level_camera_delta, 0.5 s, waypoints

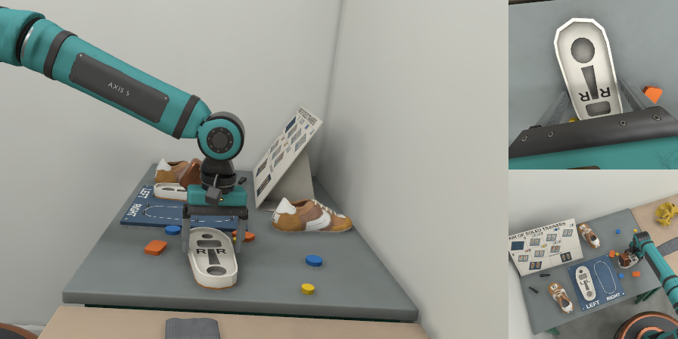R -47 359 768, 0 100 0, -98 0 -22, 95. Camera 394, 2 24 97, 99 -10 0

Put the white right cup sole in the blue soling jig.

R500517500500500499472
